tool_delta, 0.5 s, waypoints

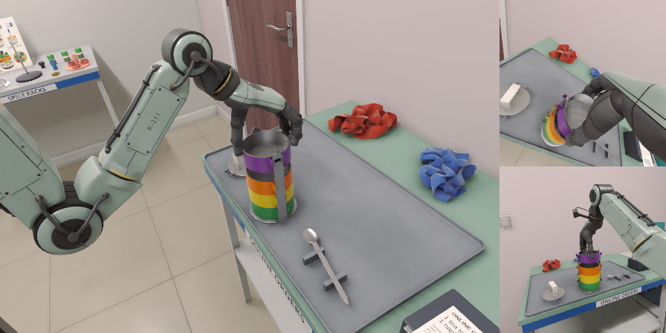R -20 404 616, 0 100 0, 93 0 37, 100, tips 20 -2 150, 28 116 151, 5 119 150, -17 114 146. Base. Camera 604, -7 61 79, 99 12 0

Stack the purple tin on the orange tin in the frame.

R500500525500500500485t500527501i499485502m500491500r500496500 B500500500
